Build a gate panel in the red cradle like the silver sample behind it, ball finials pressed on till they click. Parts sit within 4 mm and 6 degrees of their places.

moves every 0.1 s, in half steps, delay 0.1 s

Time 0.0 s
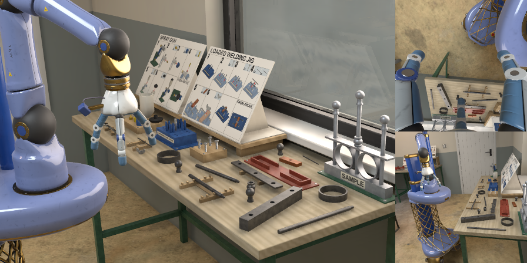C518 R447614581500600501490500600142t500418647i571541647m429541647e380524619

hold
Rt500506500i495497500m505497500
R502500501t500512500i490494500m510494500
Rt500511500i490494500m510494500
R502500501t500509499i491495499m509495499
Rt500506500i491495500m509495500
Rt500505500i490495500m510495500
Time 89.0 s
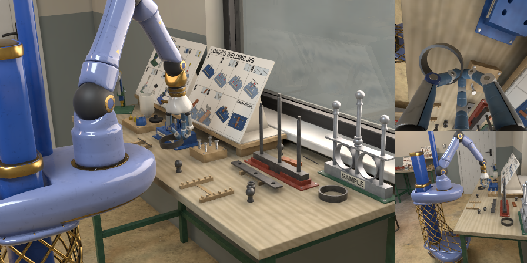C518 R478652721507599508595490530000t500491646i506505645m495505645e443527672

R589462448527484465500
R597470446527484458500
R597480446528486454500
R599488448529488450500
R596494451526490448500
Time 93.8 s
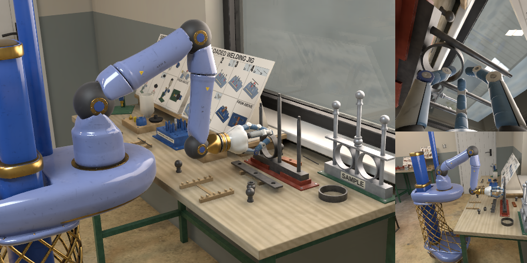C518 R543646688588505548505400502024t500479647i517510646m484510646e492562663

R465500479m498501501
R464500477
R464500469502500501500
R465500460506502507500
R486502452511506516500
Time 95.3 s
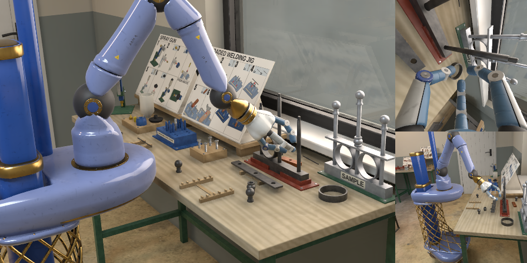C518 R560640645568573510567444452026t500479647i518511646m482511647e470529635

R575486436507534552500
R574492438509534552500
R573498443510532549500
R571506450509530543500
R566516455505530538500
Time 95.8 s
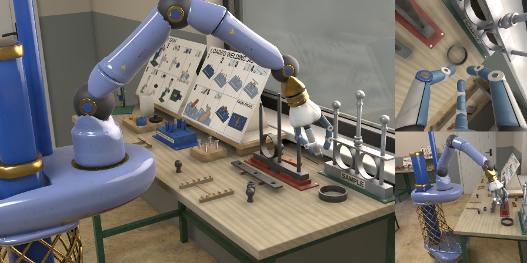C518 R578639629531595502566480428026t500479647i518511646m482511647e486544623

R555534467502524529500
R541548477499518519500
R528558488499510511500
R517560495499504504500
R508538498
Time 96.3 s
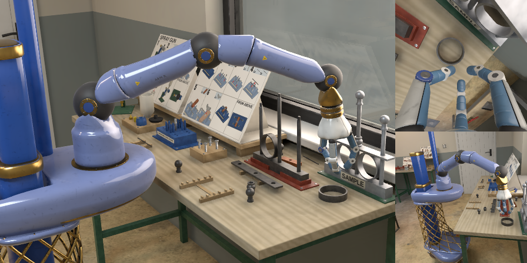C518 R587652624513599501558493419026t500479647i518511646m482511647e500568624

hold
hold
hold
R507520502
R511544503
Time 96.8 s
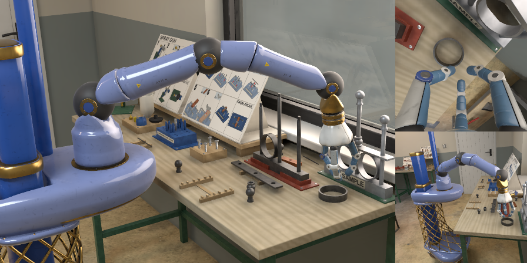C518 R588655624514599500558492419026t500479647i518511646m482511647e501571624

R513564502
R513568502499500498500
R509558502
R506538500
R502518499
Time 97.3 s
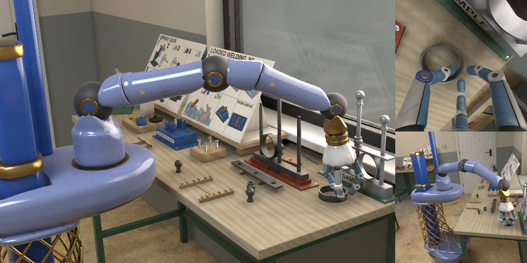C518 R591670624514599500558492419026t500479647i518511646m482511647e505583625

hold
hold
hold
Rt500503500i498499500m503498500
Rt500505500i496497500m505497500
Rt500505500
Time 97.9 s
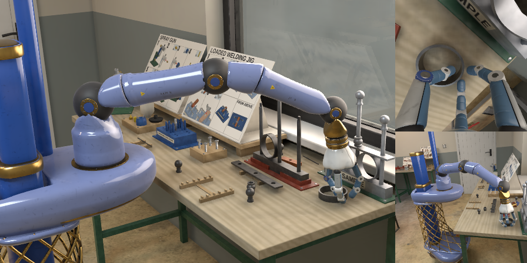C518 R591671624515599500558492419024t500480647i517510647m483510647e505583625

Rt500505500i496497500m505497500
Rt500505500i496498500m505497500
Rt500505500i496498500m505497500
Rt500505500i495498500m505497499
Rt500505500i495497500m505497499
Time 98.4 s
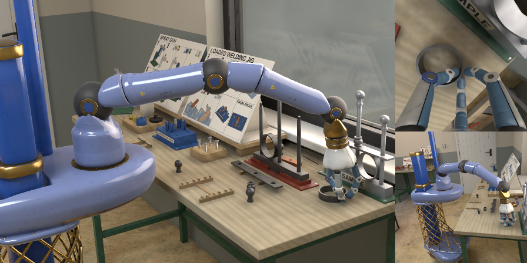C518 R591671624515599500558492419009t500488647i512507647m490506647e505583625

Rt500503500i495497500m501499499
Rt500504498i495497497m505496497
Rt500512493i486491490m515490490
Rt500519488i478486482m524485482
R500496500t500521486i478485481m525484480
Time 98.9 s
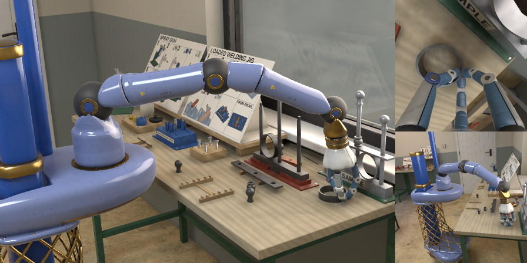C518 R591671624515599500558492419002t500491647i506505645m493505646e505583625

R500482500t500521487i479485483
R500468500i480485484m523484481
R500454500
R498446501499498498500i479486483m522484482
R485434500500492492500
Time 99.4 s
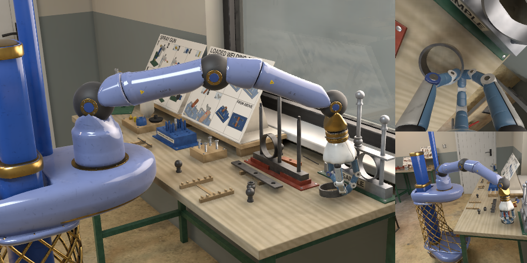C518 R591663624515599500558491419000t500491646i505505645m494505646e503577625

R473426502500486485500
R454432505497478476500m524485481
R440450509494472466500e423370479
R430462517491468461500
R424470525487466458500
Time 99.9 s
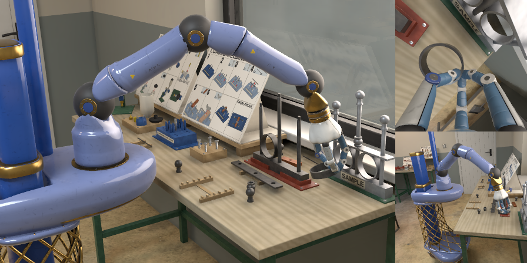C518 R581648625537593501568474431000t500491646i505505645m494505646e486545622

R422478534485466456500
R420484539485466456500
R421492542489464455500
R424496546491460455500
R428500546493458454500
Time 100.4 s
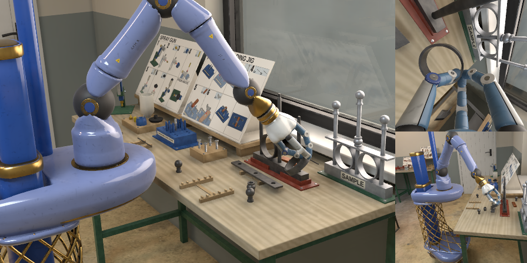C518 R562643635570571508567438459000t500491646i505505645m495505646e472531632

R435500547492456452500
R441502547494456452500
R448502543495456454500m523485481
R456506542494456452500
R463510542494458452500
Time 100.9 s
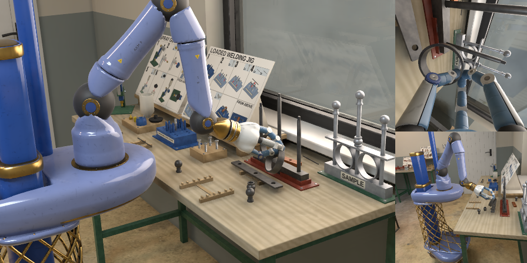C518 R546641647586538535544411488000t500491646i505505645m495505646e483540630

R474514539493462454500
R489516539494470458500
R513516542496478466500
R532514545497484476500
R543508539498490486500
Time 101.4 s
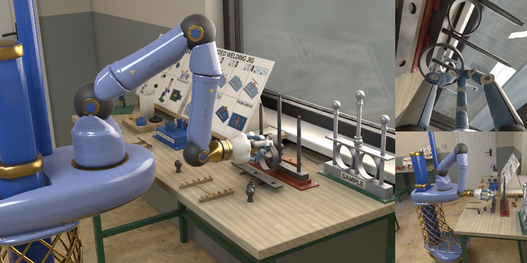C518 R544644659582510557510401502000t500491646i505505645m494505646e496558631

R545504531498496494500
R530500516
hold
R500500500
hold
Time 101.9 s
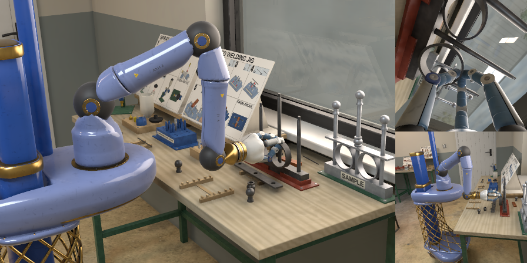C518 R551645665580507559506400504000t500491646i505505645m494505646e497560633

R502500501500502500500
R507500504501504498500
R512502507503506495500
R515502510
R515500510501502498500
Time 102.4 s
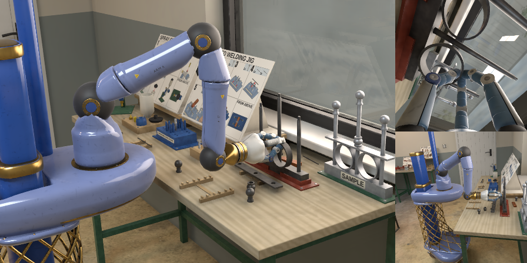C518 R553645666582505557504400502000t500491646i505505645m494505646e498561633

R515500510
R515502508
R512502507
R509502503
R507502502
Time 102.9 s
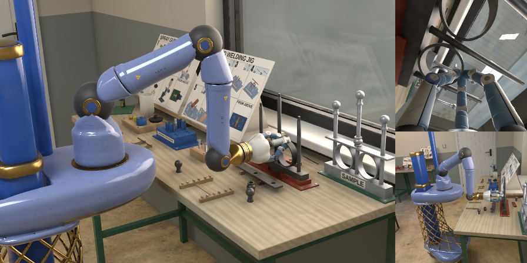C518 R557646668582504557503400502000t500491646i505505645m494505646e498563634

R502504501
R501502502
hold
R500500500
hold
Rt500515491i483489488m519488486
Rt500505497i494496496m507496496
R498500499t500499500i501500500m499500500
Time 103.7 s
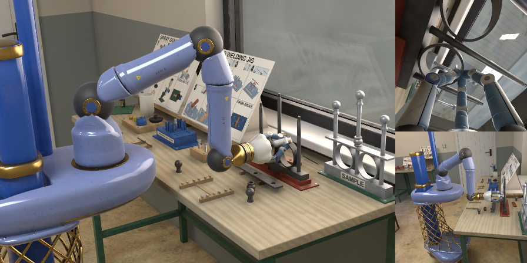C518 R557646668582504556503400502000t500491646i505505645m494505646e499563635

Rt500499500i501501500m499501500
Rt500499500i501501500m499501500
Rt500498499i502500499m498501499
R498500499t500495500i505502500m495502500
R495500497t500489500i512505501m488505500
R490500495t500485500i518508501m484507500
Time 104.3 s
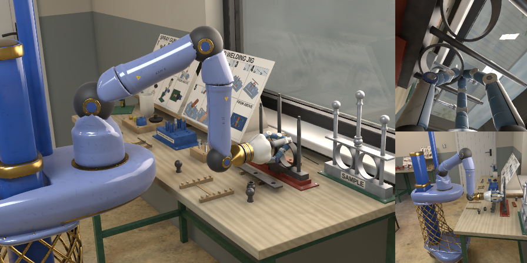C518 R557646668582504556503400502010t500486646i509508645m490508646e499563634

R480500489t500482500i519509501m482509501
R470498482t500482500i518509501m483509501
R464498477t500482500i517509500m483509500
R460498478498500501500t500482500i516509500m483509500
R453498476495500506500t500486500i513508500m487508500
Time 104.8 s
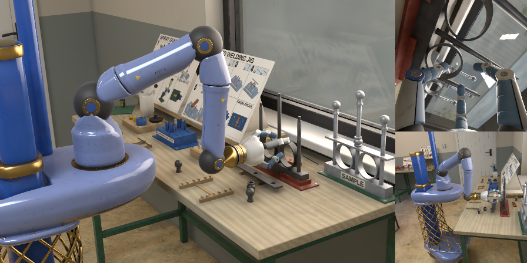C518 R550646664583504556504400502065t500459647i535520646m466520647e498562632

R448496474493502512500i508505500
R460492485488502522500
R477488499482504532500m498501500
R487484512475506541500
R490480522469510549500
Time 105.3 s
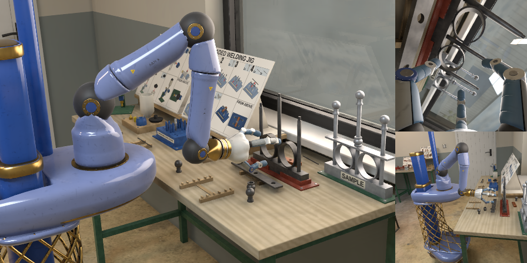C518 R540645660581526552523404513088t500448647i545526646m455526647e487545635

R487474527463514553500
R484470530461516551500
R478468532459514552500
R474468533460510556500
R475474528466506554500
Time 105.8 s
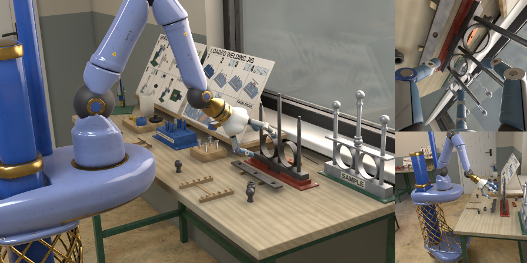C518 R535640667562573528564432535089t500448647i545526646m455526647e456522642

R480478523470502553500e500494465
R485488521475500549500e529510472
R484500524483498549500e548522488
R489522520487498541500
R492542517491498534500
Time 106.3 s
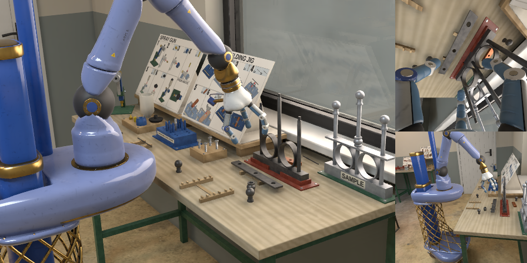C518 R528637672523597508586476545089t500448647i545526646m455526647e462524638

R500560513496500522500
R504564507499500511500
R503548503
hold
R500502500
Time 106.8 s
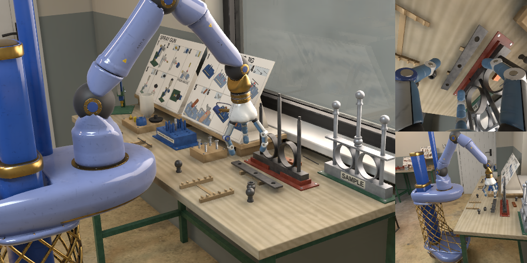C518 R527651675509599505588490546089t500448647i545526646m455526647e473532640

hold
hold
R500500500
Rt500515500i505503500m495503500
Rt500515501
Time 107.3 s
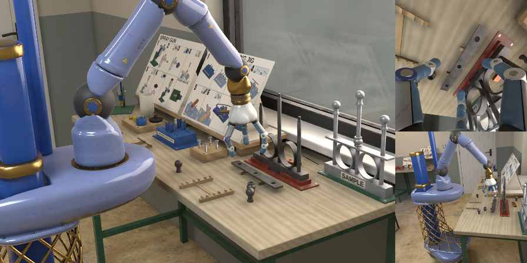C518 R527651675510599505588489546088t500450647i546527646m454527647e473532640

Rt500514501
Rt500514500i502501500
Rt500514499
Rt500512499
hold
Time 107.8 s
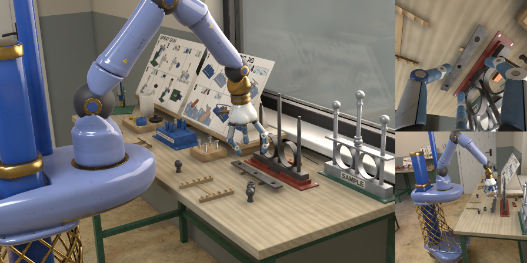C518 R527651675510599505588489546078t500474647i550529647m450529647e473532640

hold
hold
hold
R502516501
R506534500
R509552502
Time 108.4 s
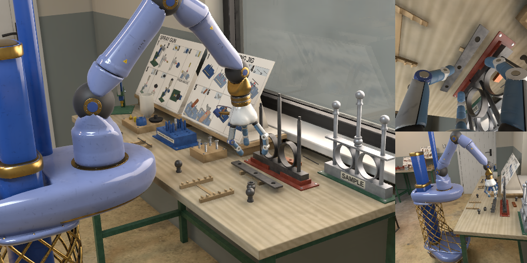C518 R528655675509599505588489546076t500477647i550529647m450529647e475533641

R509562503
R507564504
R505558503
R502542501
R502526501
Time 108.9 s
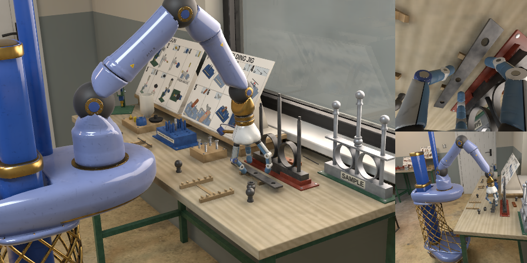C518 R530670676509599505588490546076t500477647i550529647m450529647e484542645

R498512499
R495504497
R495504497
R498508499
Ri500499500
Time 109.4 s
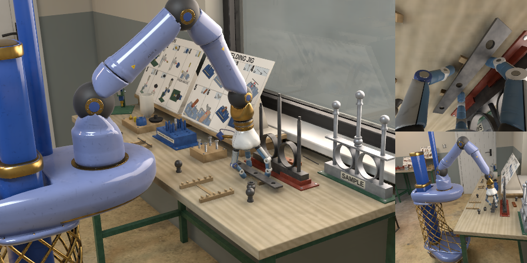C518 R529672675510599505588489546076t500478646i550530646m450530647e484543646

R500506500m500499499
Rt500498502i500498501m500498500
Rm500497500
Rt500496503i500498501
R500502500t500495503m500497500
R500498500t500494502i500500499
R499498498t500493502m500499500
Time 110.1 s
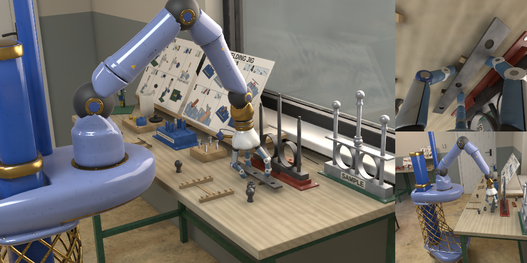C518 R529671675509599505588489546076t500478647i550528647m450528647e484543646

Rt500494500i500501499m500501500
Rt500497499m500502501
Rt500501498m500504501
Rt500505497m500502500
Rt500511500m501500499
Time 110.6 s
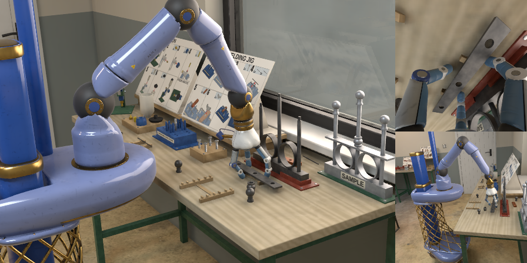C518 R529671675510599505588489546079t500474647i550529646m449530647e484543645

Rt500512499
Rt500512499m500499500
Rt500515495
Rt500514496
Rt500513496m500498500
